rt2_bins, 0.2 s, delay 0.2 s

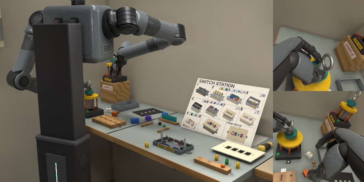R 478 71 253, -16 20 -97, 80 60 0, 39, tips 17 9 123, 27 84 125, 6 44 75, -13 40 67. L 475 252 177, 78 -38 -49, -33 -92 19, 7, tips 17 -30 123, 25 -63 124, 6 -45 63, -14 -42 56. Base. Camera -1151 -834 581, 89 41 -21, 42 -91 -1

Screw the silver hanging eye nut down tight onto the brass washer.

0 128 128 128 128 128 128 153 128 128 128 128 128 128 128 128 128 128 128 128 129 129 129 128 128 106 255 128 128 128 128 128 128 128 128 128 128 128 128 128 128 128
